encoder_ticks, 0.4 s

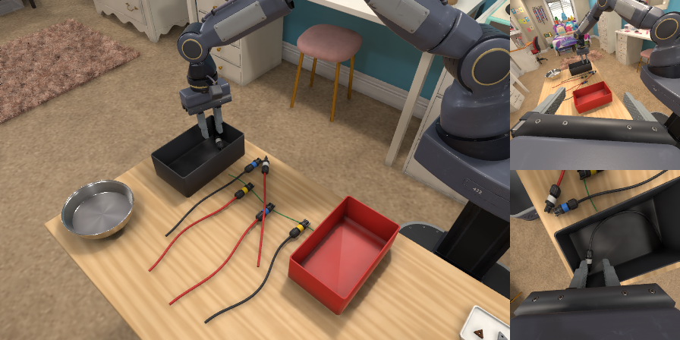R joints 52 47 -4 56 -3 65 53, 396 -647 62, 4 13 -99, 96 -29 1, 29. L joints 4 39 4 90 49 78 41, 467 24 280, -23 -92 -31, -91 31 -26, 110. Torso joints 515. Camera 843 -87 657, -51 -47 -72, -67 74 -1
2642,2581,2007,2689,2015,2788,2647,29,2091,2490,2097,3068,2600,2934,2514,110,515

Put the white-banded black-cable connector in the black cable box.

2636,2481,2012,2717,2042,2884,2656,29,2090,2490,2097,3067,2600,2934,2514,110,515
